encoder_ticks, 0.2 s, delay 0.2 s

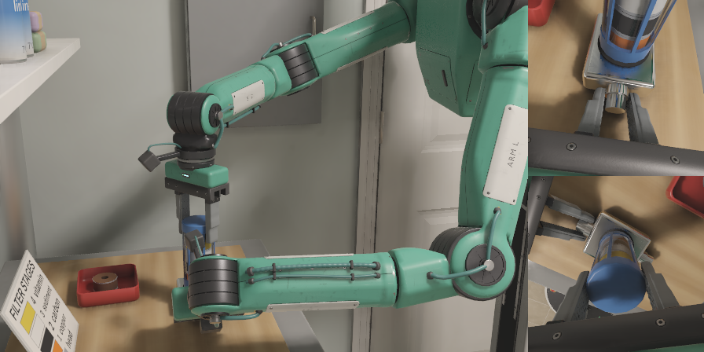R joints 69 -17 -84 49 -114 85 14, 597 218 1002, 1 0 -100, 78 -62 0, 56. L joints 14 21 1 76 72 -85 95, 583 283 877, 17 -76 -62, -98 -22 0, 26. Torso joints 822. Camera 470 1197 1387, 1 -96 -28, -100 -1 -1
2832,1854,1091,2602,755,3016,2210,56,2202,2291,2056,2912,2863,1080,3127,26,822

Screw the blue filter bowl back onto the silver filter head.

2803,1849,1144,2601,692,3044,2807,47,2203,2291,2056,2912,2863,1078,3130,0,822
